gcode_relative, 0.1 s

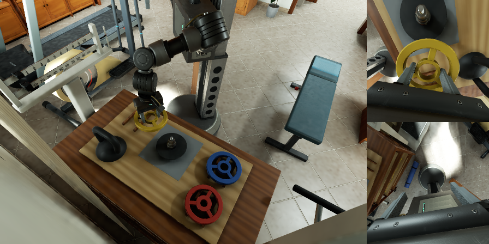R 318 12 389, 0 0 -100, 0 -100 0, 110. L 409 571 145, -1 0 -100, 98 21 -1, 60. Base. Camera 445 1147 854, -19 -58 -79, -96 26 4

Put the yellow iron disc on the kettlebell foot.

T2 G91 G1 X-12.0 Y20.3 Z0.0 A0.0 B0.0 C0.0 S49.8
